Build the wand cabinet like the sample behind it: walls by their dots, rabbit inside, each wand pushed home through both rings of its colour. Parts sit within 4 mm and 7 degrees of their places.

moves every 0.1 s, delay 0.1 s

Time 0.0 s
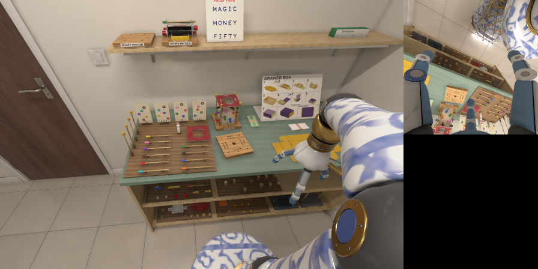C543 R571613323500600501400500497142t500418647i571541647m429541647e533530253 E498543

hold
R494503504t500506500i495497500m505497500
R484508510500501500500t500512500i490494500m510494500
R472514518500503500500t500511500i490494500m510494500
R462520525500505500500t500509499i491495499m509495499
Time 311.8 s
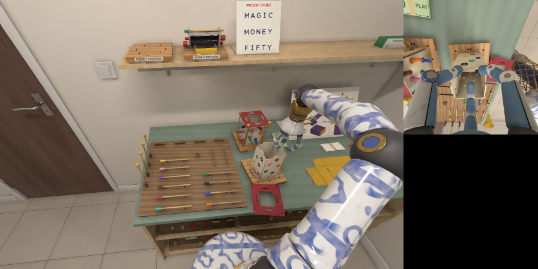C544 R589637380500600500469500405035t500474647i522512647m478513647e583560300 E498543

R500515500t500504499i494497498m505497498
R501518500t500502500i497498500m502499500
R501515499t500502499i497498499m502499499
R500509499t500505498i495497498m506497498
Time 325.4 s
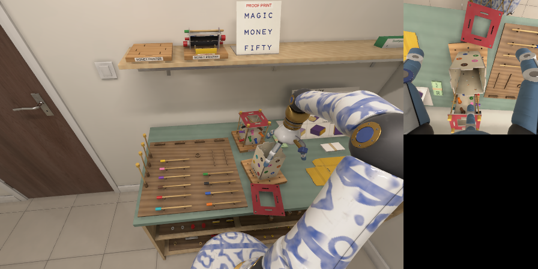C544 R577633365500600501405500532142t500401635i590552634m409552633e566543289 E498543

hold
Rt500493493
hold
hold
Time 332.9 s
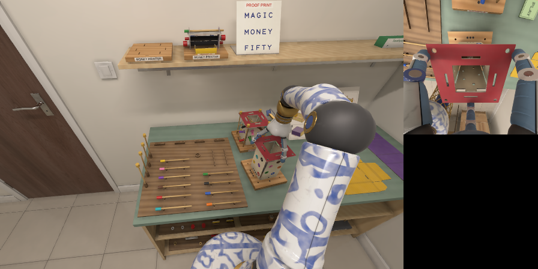C544 R575638380501600503597500474142t500415645i575543644m428541646e556547304 E498543

hold
Rt501508503m504497502
Rt501508503
hold
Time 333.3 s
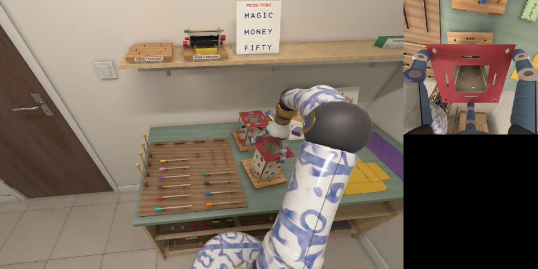C544 R575639380501600503597500474142t500415645i575543644m428541646e556548304 E498543

R500502500
R500504500
R500505500500501501500
R500504499
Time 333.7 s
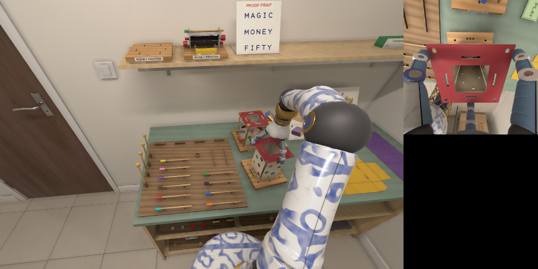C544 R575641380501600503597500474142t500415645i575543644m428541646e556548305 E498543

R500502500500500500500t501508503
R500501500t501508503
R500503500t501508503
R500504500t501508503
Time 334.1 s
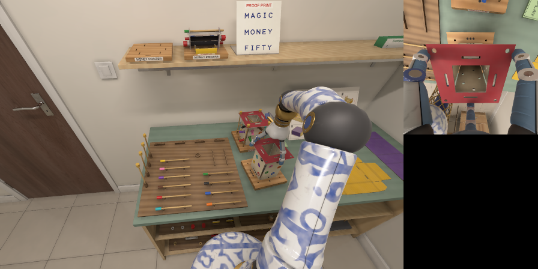C544 R575642380501600503597500474142t500415645i575543644m428541646e556548305 E498543

R500499500
hold
hold
hold
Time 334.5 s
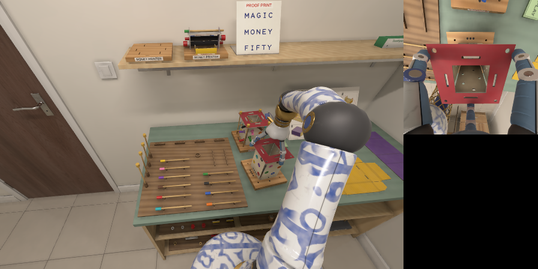C544 R575642380501600503597500474142t500415645i575543644m428541646e556548305 E498543

hold
R500499500t501508503i492493504
Rt501508503
R500499500501500500500
R500498500502500501500
R500498499502500501500t501508503
Rt501508503
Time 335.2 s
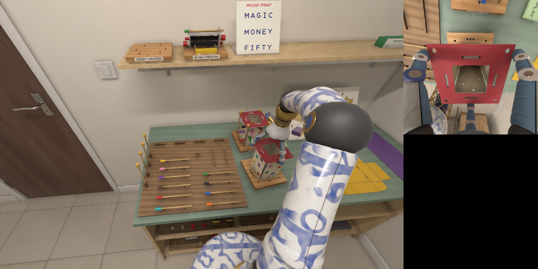C544 R575641380500600505597502474142t500415645i575543644m428541646e557547304 E498543

R500499500502500500500t501508503
R501498500503500501500t501508503
R501497498503500501500t501508503
R501497497504500501500t501508503
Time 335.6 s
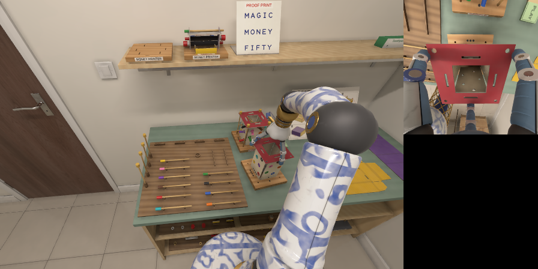C544 R576641380499600508597503474142t500415645i575543644m428541646e557546302 E498543

R500498496504500501500t501508503
R501498496504500501500t501508503
R501498497504500501500t501508503
R501498497504500501500t501508503
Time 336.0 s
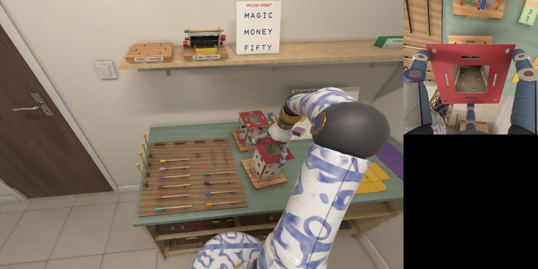C544 R576640379498599514596506474142t500415645i575543644m428541646e557544298 E498543

Rt501508503
Rt501508503
Rt501508503
Rt501508503
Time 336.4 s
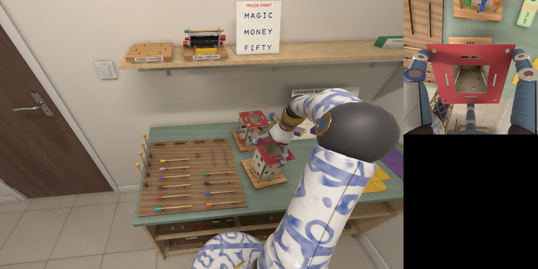C544 R576639378497598517596507474142t500415645i575543644m428541646e557543297 E498543

Rt501508503
Rt501508503
R500501501t501508503
Rt501508503
R500502500t501508503
Rt501508503
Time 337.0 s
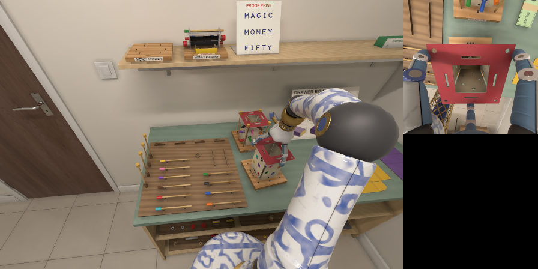C544 R576640378497599517596507474142t500415645i575543644m428541646e557543297 E498543

R500501500t501508503
R500501500t501508503
Rt501508503
Rt501508503
R500500500t501508503
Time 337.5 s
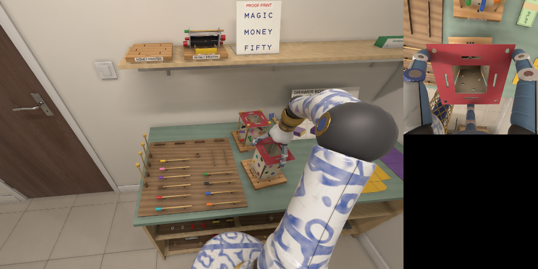C544 R576640378497599517596507474142t500415645i575543644m428541646e557543297 E498543

Rt501508503
Rt501508503
Rt501508503
Rt501508503
Rt501508503
Rt501508503
R500499500t501508503
Rt501508503
R500499499t501508503
Rt501508503
Rt501508503
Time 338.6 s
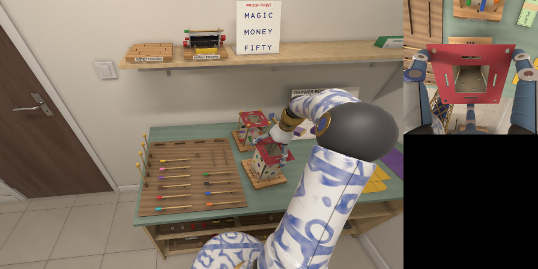C544 R576640378497599517596507474142t500415645i575543644m428541646e557543297 E498543

Rt501508503
Rt501508503
Rt501508503
Rt501508503
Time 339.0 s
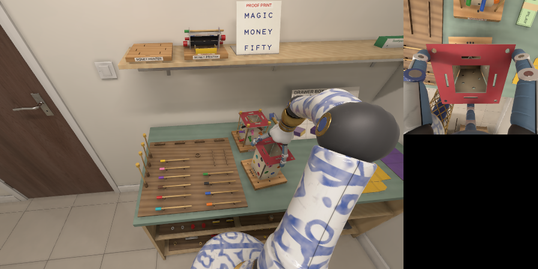C544 R576640378497599517596507474142t500415645i575543644m428541646e557543297 E498543

R500499500t501508503
R500499501t501508503
R499499502t501508503
R499499502t501508503
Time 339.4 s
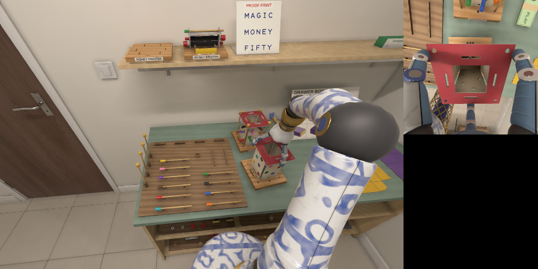C544 R576640378497599517596507474142t500415645i575543644m428541646e557543297 E498543

R499499502t501508503
Rt501508503
R500500501t501508503
Rt501508503
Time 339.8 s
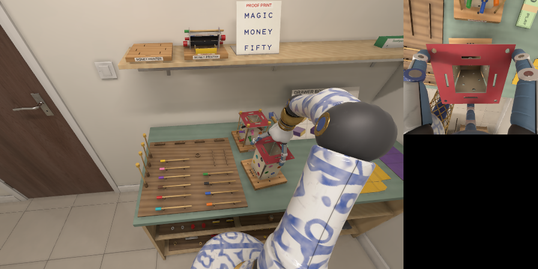C544 R576639379497599517596507474142t500415645i575543644m428541646e557543298 E498543

Rt501508503
Rt501508503
Rt501508503
R500500498t501508503
R500499497t501508503m505498502
R501499497t501508503
R501500498t501508503
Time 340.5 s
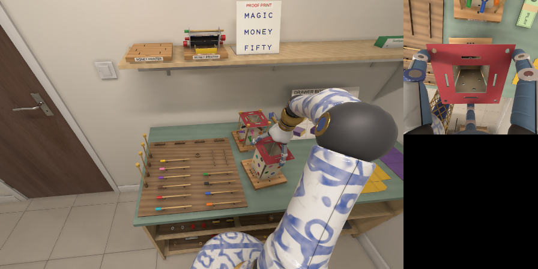C544 R576639378497598517596507474142t500415645i575543644m428542646e557543297 E498543

R500501499t501508503
R500502500t501508503
R500502500t501508503m504497502
Rt501508503
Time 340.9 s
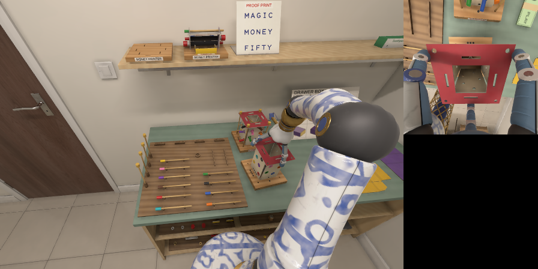C544 R576640378497599517596507474142t500415645i575543644m428542646e557543297 E498543

Rt501508503
Rt501508503m505497502
Rt501508503
Rt501508503
R500500500t501508503
Rt501508503
R500501501t501508503
R500500502t501508503
R499500503t501508503
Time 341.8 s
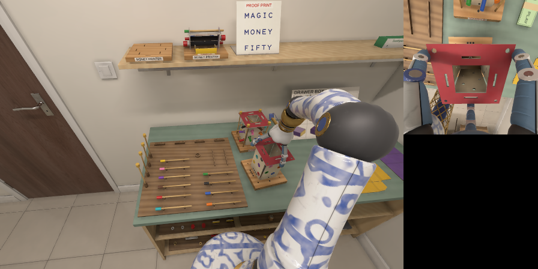C544 R576641378497599517596507474142t500415645i575543644m428541646e557543298 E498543

Rt501508503
R499500502t501508503
R500499503t501508503
Rt501508503
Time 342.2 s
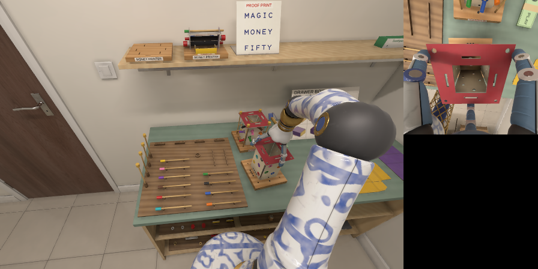C543 R576640379497599517596507474142t500415645i575543644m428541646e557544298 E498543

Rt501508503
R499500500t501508503
Rt501508503
Rt501508503
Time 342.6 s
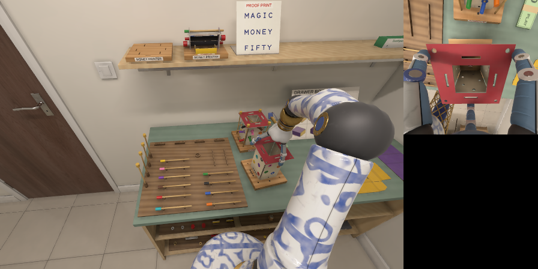C544 R576640380497599517596507474142t500415645i575543644m428541646e557544298 E498543

Rt501508503
R500500500499500500500t501508502
Rt501508502
R499500500499500500500t501508503
R499500500499500500500t501508503
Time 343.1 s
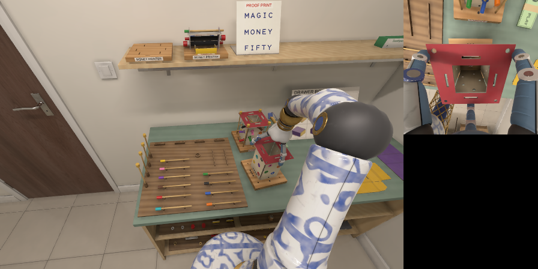C544 R575641380497599516596507474142t500415645i575543644m428542646e557544299 E498543

R500501500498500499500t501508503
R500501501497500499500t501508503
R500501501497500499500t501508503
R500501500497500499500t501508503
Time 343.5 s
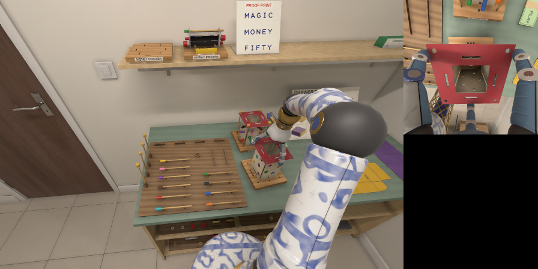C544 R575641380498599512596505474142t500415645i575543644m428542646e556545301 E498543

R500501500497500499500t501508503
R500501500497500500500t501508503
R501501500498500500500t501508503
R500501500498500499500t501508503
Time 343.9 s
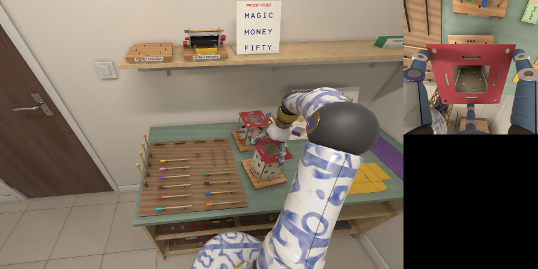C544 R575642380499600508597503474142t500415645i575543644m428542646e556547303 E498543

R500501500497500499500t501508503
R500501501t501508503
R500501501499500500500t501508503
Rt501508503
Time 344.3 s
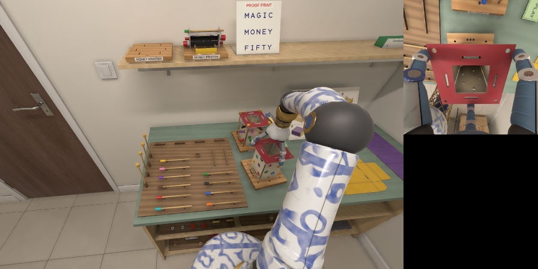C544 R575642380500600505597501474142t500415645i575543644m428542646e556547304 E498543

Rt501508503
Rt501508503
Rt501507503
R500500500500500500500t501507503
Rt501508503
Rt501508502
R500500500500500499500t501508502
Rt501507502
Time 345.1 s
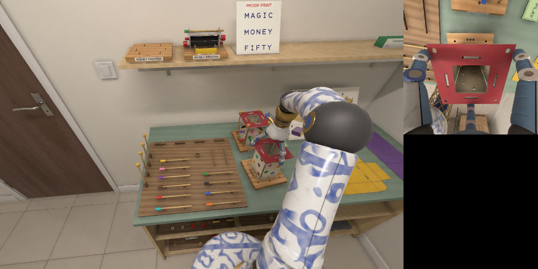C544 R575642380501600505597501474142t500415645i575543644m428542646e556547304 E498543

Rt501507503
R500500500t501507503
Rt501508503
R500500500500500499500t501508503
Rt501508503
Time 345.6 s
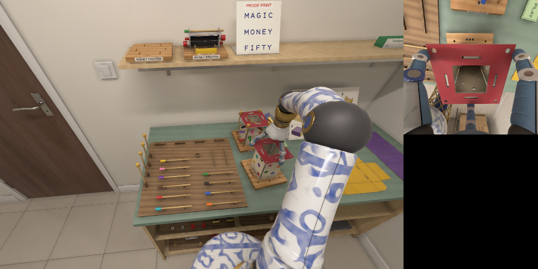C544 R575642380502600505597500474142t500415645i575543644m428542646e555547304 E498543

Rt501508503
Rt501508503
R499500500501500499500t501508503
Rt501508503
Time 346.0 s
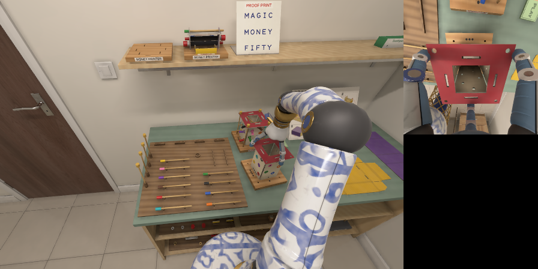C544 R575642380503600506596499474142t500415645i575543644m428542646e555547304 E498543

Rt501507503
Rt501507503
R500499500500500499500t501508503
Rt501508503
Rt501508502
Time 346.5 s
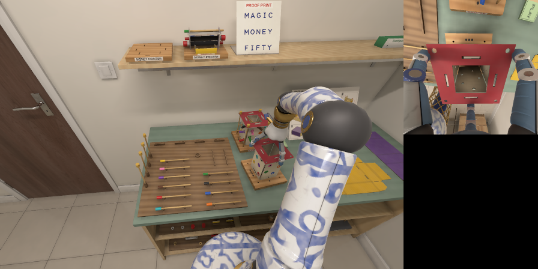C544 R575642380504600506596498474142t500415645i575543644m428542646e554547304 E498543

Rt501508502
Rt501507502
Rt501507503
Rt501507503
Rt501508503
R501500499t501508503
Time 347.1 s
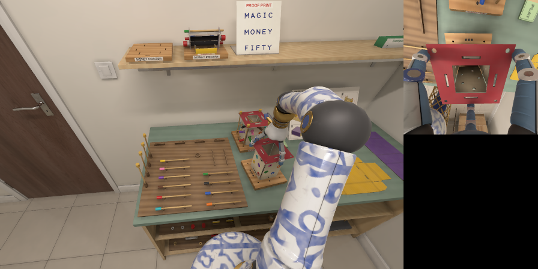C544 R575642380504600506596498474142t500415645i575543644m428542646e554547304 E498543

R501501499t501508503
R500501500t501508503
R500502500t501508503
Rt501508503
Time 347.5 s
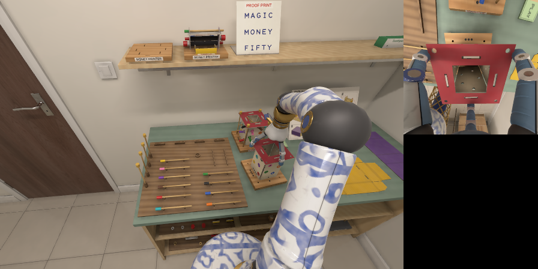C544 R575642380504600506596498474142t500415645i575543644m428542646e555547304 E498543

Rt501507503
R500500500t501507503
Rt501508503
Rt501508503
Rt501508503
R500501500t501508502
R500501500500500501500t501508502
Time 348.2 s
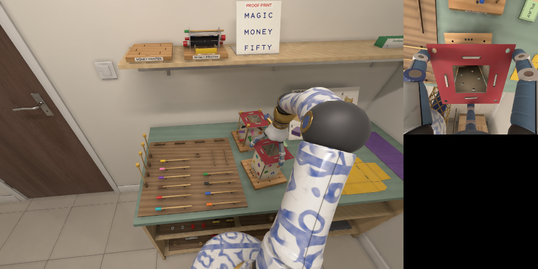C544 R575643380504600506596498474142t500415645i575543644m428542646e555547304 E498543

R500501500499500502500t501507502
R500501500499500502500t501507503
R500502500500500502500t501507503
R500501500500500502500t501508503
